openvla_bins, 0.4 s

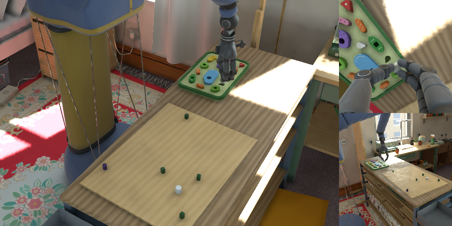R 241 -163 1963, 0 79 61, 31 58 -75, 4, tips 0 -13 176, 15 14 178, -15 15 178. Base. Camera 1185, 1 -78 -63

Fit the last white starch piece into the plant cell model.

126 123 151 129 118 120 0 128 126 129 128 129 129 128 128 128 128 128 128
